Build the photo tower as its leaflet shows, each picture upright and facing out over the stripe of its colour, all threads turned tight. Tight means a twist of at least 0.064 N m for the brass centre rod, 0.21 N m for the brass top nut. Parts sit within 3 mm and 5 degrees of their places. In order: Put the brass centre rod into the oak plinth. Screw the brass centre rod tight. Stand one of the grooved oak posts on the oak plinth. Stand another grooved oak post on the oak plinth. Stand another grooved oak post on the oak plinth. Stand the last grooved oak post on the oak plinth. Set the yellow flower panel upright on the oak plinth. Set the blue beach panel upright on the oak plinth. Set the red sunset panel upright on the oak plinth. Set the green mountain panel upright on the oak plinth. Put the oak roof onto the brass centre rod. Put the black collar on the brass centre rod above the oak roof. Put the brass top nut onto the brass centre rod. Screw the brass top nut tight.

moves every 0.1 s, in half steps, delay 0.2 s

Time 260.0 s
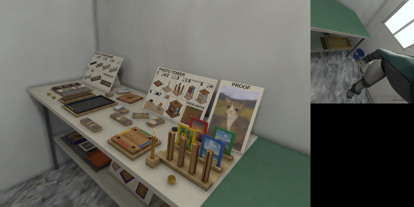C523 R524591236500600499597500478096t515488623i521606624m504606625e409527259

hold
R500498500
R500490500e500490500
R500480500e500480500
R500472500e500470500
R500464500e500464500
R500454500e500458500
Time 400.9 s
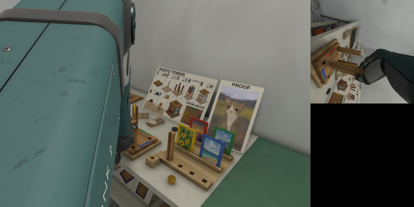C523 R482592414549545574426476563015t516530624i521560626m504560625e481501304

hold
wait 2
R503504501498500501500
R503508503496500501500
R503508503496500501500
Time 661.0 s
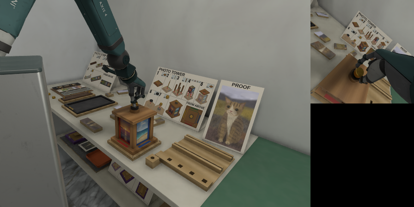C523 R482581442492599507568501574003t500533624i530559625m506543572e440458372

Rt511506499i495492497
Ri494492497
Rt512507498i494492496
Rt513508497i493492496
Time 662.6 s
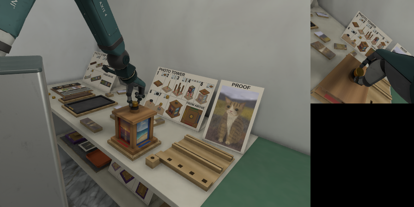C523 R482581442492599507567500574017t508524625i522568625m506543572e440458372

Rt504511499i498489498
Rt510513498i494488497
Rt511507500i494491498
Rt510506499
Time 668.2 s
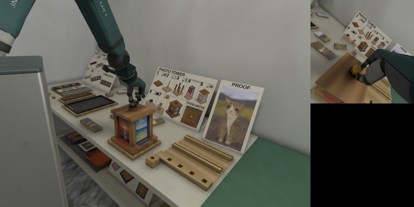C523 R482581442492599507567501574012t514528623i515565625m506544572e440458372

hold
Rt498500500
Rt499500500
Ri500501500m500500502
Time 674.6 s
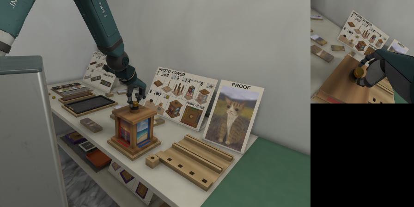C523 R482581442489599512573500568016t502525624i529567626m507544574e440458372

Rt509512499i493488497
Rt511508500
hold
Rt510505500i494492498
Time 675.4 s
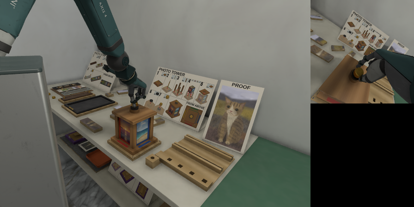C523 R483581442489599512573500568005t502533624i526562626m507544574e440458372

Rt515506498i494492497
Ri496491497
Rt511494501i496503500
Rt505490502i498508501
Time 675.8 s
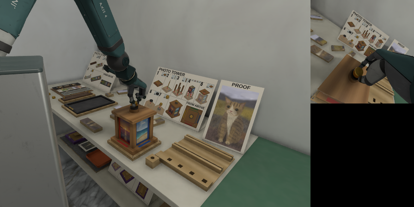C523 R483581442489599512573500568005t510533623i517561625m507544574e440458372

Rt503489502i499510501
Rt499494500i502505500
Rt492499500i509501500
Rt485504500i514496500
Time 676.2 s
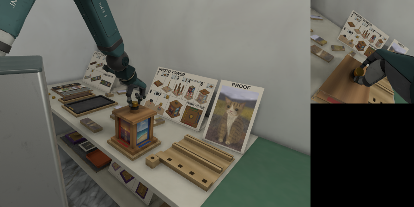C523 R482581442489599512573500568021t513522624i517570626m507544574e440458372

Rt484508500i515492500
Rt490509500i509491500
Rt500510500i501490499
Rt508512499i495489497
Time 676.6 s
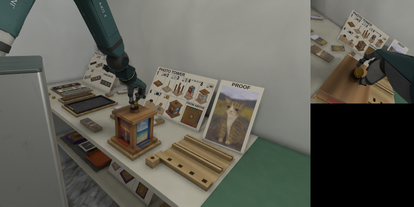C523 R482581442489599512573500568012t497528625i532564626m507544574e440458372

Rt510512499i493488497
Rt510506500i494492498
Rt510505500i494492498
Rt511505499i493493497
Rt512505498i493493496
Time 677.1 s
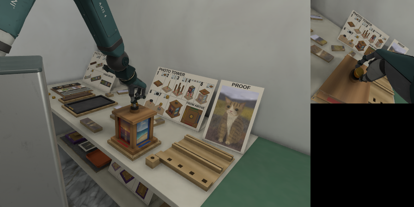C523 R482581442489599512573500568004t501534625i530560626m507544574e440458372

Rt513505498i492493496
Rt514506498i493493496
Rt514506498i493492497
Rt515506498i495491497
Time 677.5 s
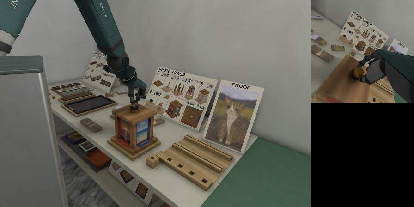C523 R483581442489599512573500568006t503532623i523562625m507544574e440458372

Ri496491498
Rt505492501i497506501
Rt502488501i498510501
Rt501489502i501510501
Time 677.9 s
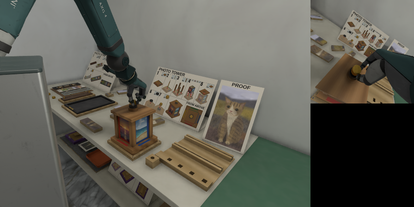C523 R483581442489599512573500568005t514533623i516560624m507544574e440458372

Rt495496501i506504500
Rt488502500i513499500
Rt484507500i516494500
Rt487509500i512492500
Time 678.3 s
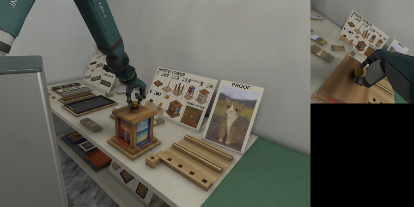C523 R482581442489599512573500568020t509522624i521570625m507544574e440458372

Rt495509500i504491499
Rt504511499i496489498
Rt510512499i493488497
Rt511507500i494491498
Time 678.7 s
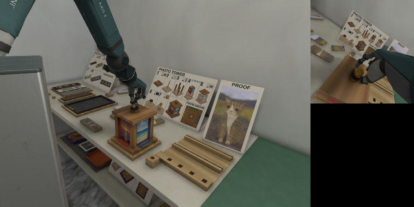C523 R482581442489599512573500568007t497531625i532561625m507544574e440458371

hold
Rt510505500i494492498
Rt510505499i493492497
Rt512505499i493493497
Ri493492496
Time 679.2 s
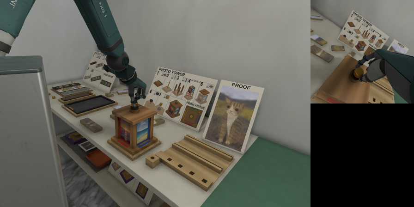C523 R483581442489599512573499568004t501534624i529560626m507544574e440458371

Rt513505499i494492497
Rt513505499i495492497
Rt513506498i496492497
Rt508494501i498503500
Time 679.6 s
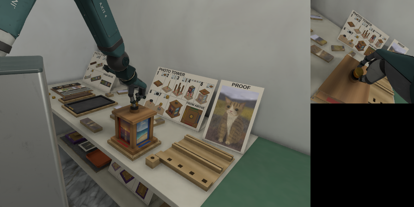C523 R483581442489599512573499568007t503532623i521563626m507544574e440458372

Rt507491501i500506500
Rt505490502i501506500
Rt499495501i503503500
Rt493500500i508499500
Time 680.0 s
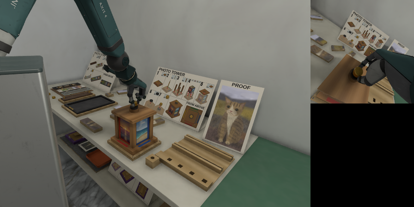C523 R482581442489599512573499568017t509524624i520568626m507544574e440458372

Rt489505500i511495500
Rt489508500i510493500
Rt495508500i505493500
Rt502510500i498491499
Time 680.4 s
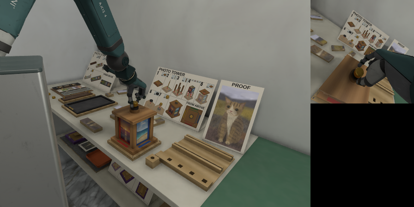C523 R482581442489599512573500568014t499526625i531565626m507544574e440458372

Rt509512499i494489497
Rt510511499i493489497
Rt509506500i494492498
Rt509505500
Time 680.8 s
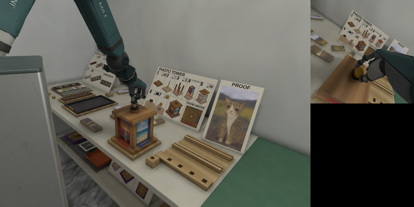C523 R483581442489599512573500568003t500534624i531559625m507544574e440458372

Rt510505500i495492497
Rt510505499
Ri495492496
Rt511505499i495492497
Ri495492497
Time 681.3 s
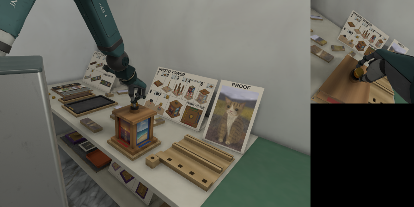C523 R483581442489599512573500568005t501533624i528560626m507544574e440458372

Ri495492497
Rt511506499i496492497
Rt502494501i501504500
Rt501492501i503506500
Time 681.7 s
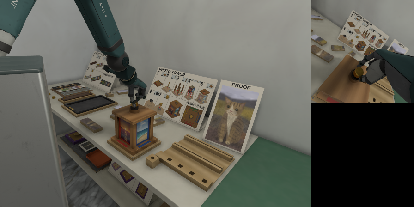C523 R483581442489599512573500568006t502533623i525562625m507544574e440458372

Rt499493501i503505500
Rt497498500i504501500
Rt495502500i505498500
Rt495504500i506496500
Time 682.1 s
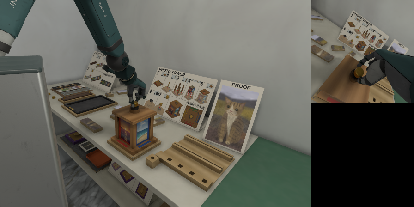C523 R482581442489599512573500568015t501526624i528567625m507544574e440458372

Rt497505500i503495500
Rt502507500i499493499
Rt507510500i494490498
Rt510511499i493488497
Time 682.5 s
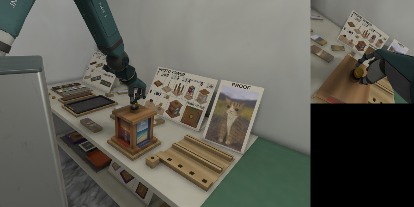C523 R482581442489599512573500568009t497530624i533562625m507544574e440458371

Rt510506500i494492498
hold
hold
Ri495492497
hold
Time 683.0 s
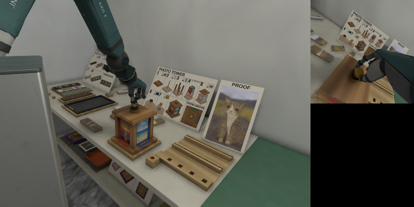C523 R482581442489599512573499568004t500534624i529560626m507544574e440458372

Rt510505500i495492497
Ri495492497
hold
Ri496492497
Rt501497500i501502500
Rt499494500i503504500
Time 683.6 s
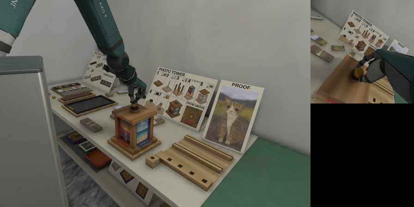C523 R483581442489599512573500568005t501533624i527561626m507544574e440458372

Rt498494500i503504500
Ri503502500
Rt497500500i503500500
Rt496502500i503498500
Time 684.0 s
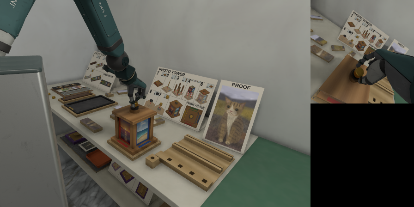C523 R482581442489599512573500568013t499527624i530565626m507544574e440458372

Rt497503500i503497500
Rt501505500i500495499
Rt506508500i495492498
Rt509511499i492489497
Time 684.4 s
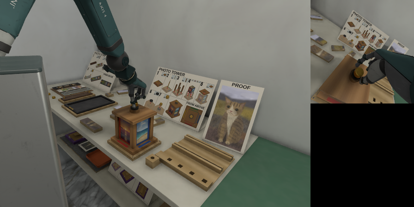C523 R482581442489599512573500568008t496530624i534562625m507544574e440458371

Rt510507500
Rt509505500i495492498
hold
hold
hold
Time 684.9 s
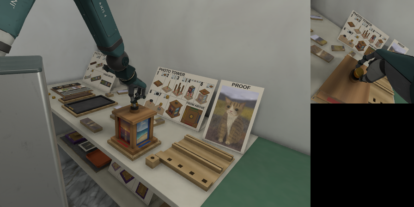C523 R482581442489599512573499568004t500533624i529560625m507544574e440458372

hold
Rt509505500
Ri495492497
hold
Rt507508499i495491497
Rt504504500i499495498
Rt499498501i503501500
Rt497495501i504504500
Rt500493500i500506500
Rt506492500i493507500
Rt513492500i487507500
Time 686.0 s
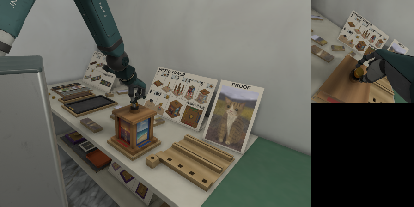C523 R482581442489599512573500568010t498529624i532564625m507544574e440458372

Rt515494500i486505500
Rt498501500i501500500
Rt502500500i497501500m500499501
Rt504499500i496502500
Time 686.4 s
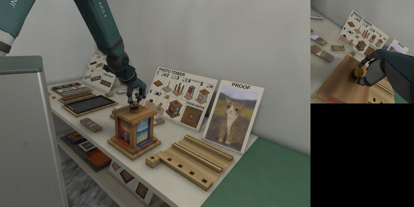C523 R483581442489599512573500568020t511522625i519570626m507544574e440458371

Ri495502500
R500500500497496497500i497501500
R499500503494488494500
R497500503492478488500
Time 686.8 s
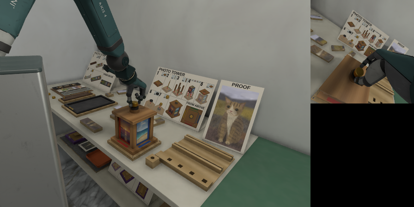C523 R483581442490599512573500569021t515522625i516572626m507544575e440458371

R497498503489472485500
R497498503488470483500
R495500504488470483500
R495502504488470483500
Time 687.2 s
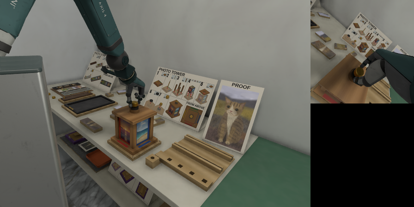C523 R482581442497600504561498579021t515521625i515572626m507544575e440458372

R495500504488470483500
R497500503489476487500
R496500501493484492500
R498500501496492495500
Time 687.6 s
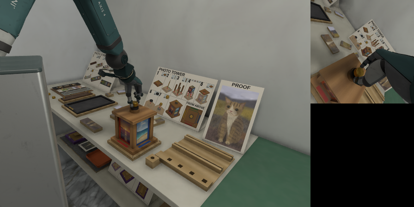C523 R482581443510599496542499591022t515521625i515572626m507544575e439458372

hold
hold
R500500500500500500500t500504500i500497500
Rt500506500i500494500
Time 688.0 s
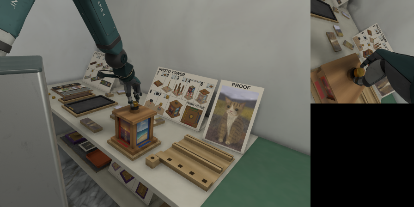C523 R482581443514599495537500593021t515522625i515572626m507544575e439458373

Rt500506500
Rt500502500i500494500
Rt500500499i500494500
Rt500502499i500498499
Rt501507499i501496499m500500499
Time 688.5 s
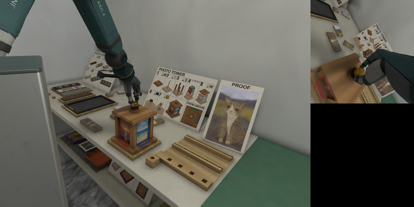C523 R482581443514599495537500593015t515525625i515566626m507543574e439458373

Rt501512498i501493498m500500497
Rt501513497i501490497
Rm500500497
Ri502489497m500500497
Rm500500497
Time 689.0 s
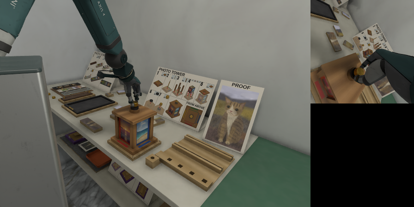C523 R482581442514599495537500593013t515527624i515564625m507544571e439458373

Rm500500497
hold
Rm500500497
hold
Rm500500497
hold
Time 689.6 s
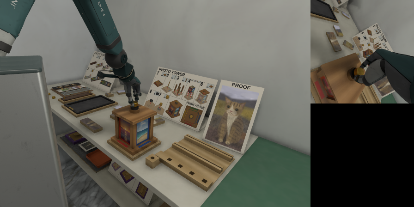C523 R482581442514599495537500593013t515527624i516565625m507544567e439458373

Rm500501497
hold
hold
hold
hold
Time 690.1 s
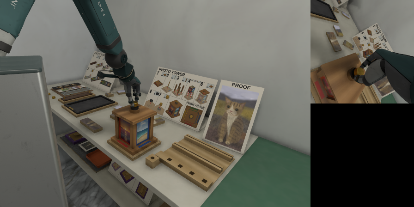C523 R482581442514599495537500593013t515527624i516565625m507545563e439458373

Rt501508498i501492498m500500501
Rt500498500i500502500m500500502
Rt499495500i501505500m500500503
Rt494497500i505504500
Rt488501500i511500500m500500502
Rt485506500i515494500m500500502
Rt487508500i512492500
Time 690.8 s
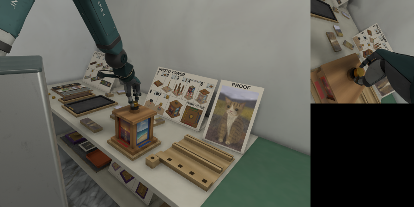C523 R482581443514599495537500593019t510523624i521568625m507545566e439458373

Rt496509500i505491499m500500502
Rt504511499i497490498
Rt510512499i493488497
Rt511508500
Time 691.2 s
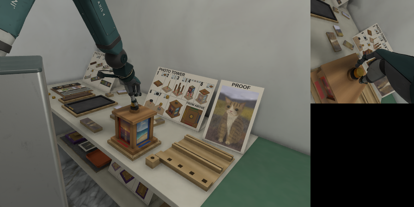C523 R482581443514599495537500593005t499532625i532558625m507545568e439458373

Ri494492498m500500501
Rt510507499i493492497
Rt512508498i493493496
Rt513508498i492493496
R502500499t514509497i492493496
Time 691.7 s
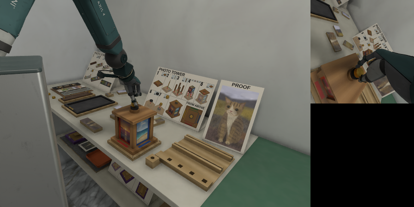C523 R482581443514599495537500593006t501531625i528559626m507545569e439458373

Rt513510497i493492497
Rt514511497i494491497
Rt513512497
Rt510500500i496502500
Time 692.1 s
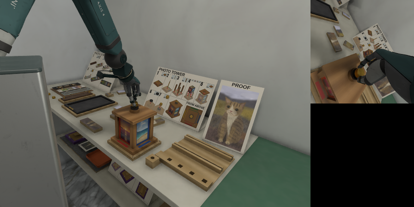C523 R481581443514599495537500593012t507527624i520562625m507545569e439458373

Rt508497500i497504500
Rt507496500i498505500
Rt500498500i502503500
Rt491500500i509500500
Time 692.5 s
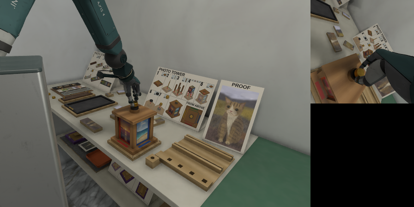C523 R482581443514599495537500593017t515524625i515567625m507545569e439458373

Rt485505500i515496500
Rt484508500i515493500
Rt491509500i509492500
Rt500510500i500490499
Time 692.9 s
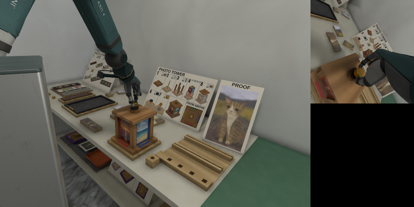C523 R482581443514599495537500593016t505524625i527566626m507545569e439458373

Rt508512499i494488497
Rt510512499i493488497
Rt511508499i494491497
Ri494492497
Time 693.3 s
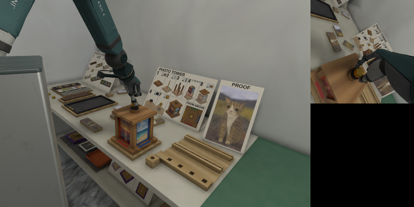C523 R482581442514599495537500593005t500532625i531559625m507545569e439458373

Rt512507498i493492496
Rt513508498i492492496
Rt514508498i491492496
Rt513510497i492492496
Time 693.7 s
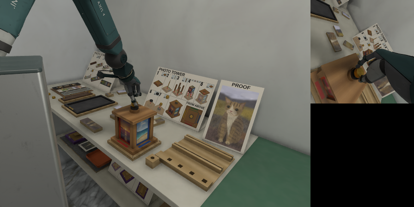C523 R482581443513599495537500593009t504529625i527560625m507545569e439458373

Rt512511497i493491497
Rt511512497
Rt511513497i497490497
Rt508509498i499493498
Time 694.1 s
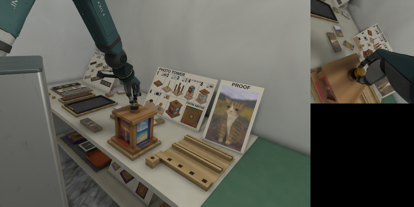C523 R482581443514599495537500593012t509527624i518563625m507545569e439458373

Rt507501499i498500499
Rt507496500i498506500
hold
hold
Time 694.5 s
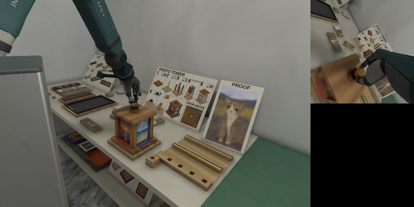C523 R482581443514599495537500593017t514524624i515566625m507545569e439458373

Rt500499500i501501500
hold
Ri499500500
Rt499501500i499501500m500500502
Ri500501500m499499504
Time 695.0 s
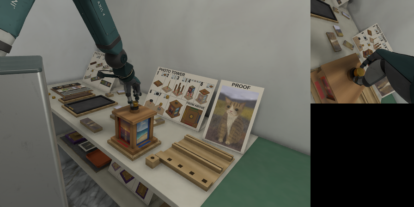C523 R482581443514599495537500593020t516522624i515570625m507545570e439458373

hold
R500500500501502502500t499499500i500502500m500499503
R502500499502508506500m500500502
R502500499505516509500t500499500i500501500
R504500499506522513500
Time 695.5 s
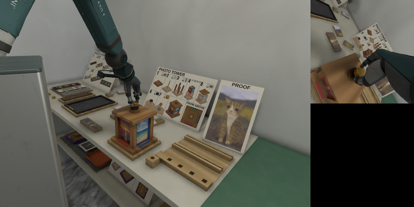C523 R482581443511599495541500591021t515522624i515572625m506543574e439458373

R503500497506522513500
R501500497505516509500
R502500499504510505500
hold
